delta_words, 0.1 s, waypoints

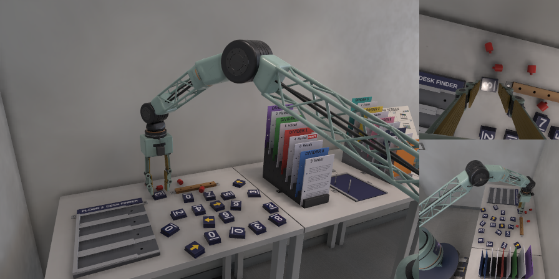R -223 588 1109, 0 100 -1, 88 0 47, 59. Base. Camera 639, 0 31 95, 100 0 0

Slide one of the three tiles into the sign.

R down 8 away 1 ccw 1 B500500500
